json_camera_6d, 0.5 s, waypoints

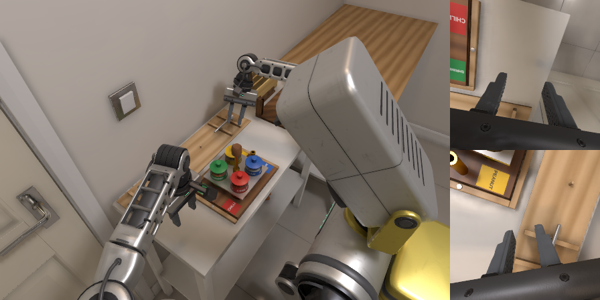R 35 -108 1051, -20 85 48, -98 -19 -7, 28. L -106 164 749, 2 69 73, -58 60 -55, 50. Base. Camera 777, -2 -69 -72
{"right": {"position": [0.035, -0.108, 1.051], "rotation": [-0.033, 0.483, -0.875, -0.980, -0.190, -0.068], "gripper": 0.028}, "left": {"position": [-0.106, 0.164, 0.749], "rotation": [0.812, 0.414, -0.413, -0.584, 0.599, -0.548], "gripper": 0.050}, "base": [0.000, 0.000, 0.000]}

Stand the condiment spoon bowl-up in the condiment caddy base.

{"right": {"position": [-0.004, -0.134, 1.115], "rotation": [-0.478, 0.282, -0.832, -0.812, -0.503, 0.296], "gripper": 0.028}, "left": {"position": [-0.106, 0.164, 0.749], "rotation": [0.811, 0.413, -0.413, -0.584, 0.598, -0.548], "gripper": 0.050}, "base": [0.000, 0.000, 0.000]}
